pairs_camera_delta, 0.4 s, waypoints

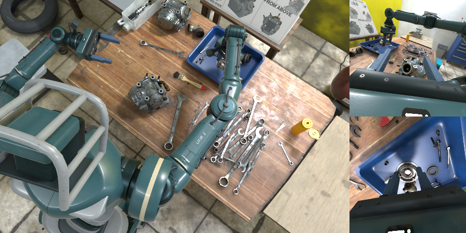R 207 -230 1157, -3 30 95, -57 -79 23, 42. L -233 -246 1015, 96 28 -6, -28 91 -30, 79. Base. Camera 1098, 2 -31 -95

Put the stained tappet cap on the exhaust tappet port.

R: position x=-88 y=-9 z=-42 rotation rx=-0.8 ry=-19.8 rz=+18.0 grip=-10 | L: position x=+15 y=-1 z=+14 rotation rx=+0.0 ry=-1.0 rz=-3.1 grip=-44 | base forward=+0 left=+0 turn_left=+0.0
